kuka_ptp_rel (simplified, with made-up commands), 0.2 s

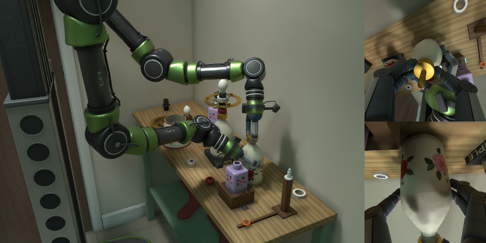R joints -23 -4 86 -61 -55 -37, 583 -112 93, 75 20 -63, -26 97 0, 84, tips 0 -50 145, 12 51 146, -12 51 147. L joints -29 35 61 34 -89 102, 586 -112 183, 3 8 -100, -32 -94 -9, 28, tips 0 23 144, 12 -23 146, -12 -22 146. Torso joints 698. Base. Camera 90 -1108 792, 21 87 -44, 97 -25 -3

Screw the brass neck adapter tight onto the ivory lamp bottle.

R: PTP_REL {A1 0.01, A2 0.05, A3 -0.07, A4 0.01, A5 0.01, A6 -0.01}
R: GRIP(69.9)
L: PTP_REL {A1 -0.56, A2 4.51, A3 -7.98, A4 -2.99, A5 -9.64, A6 -21.00}
L: GRIP(13.2)
